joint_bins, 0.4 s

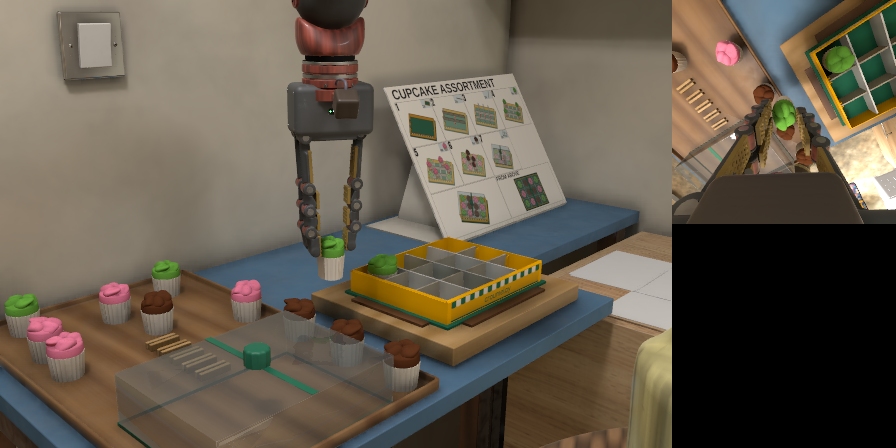R joints 53 31 26 73 0 50 1, 438 -538 138, 0 0 -100, -81 -59 0, 32. Torso joints 278. Camera 125 243 393, 35 -89 -28, -93 -36 0

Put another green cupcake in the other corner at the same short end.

155 123 130 133 128 125 101 57 128
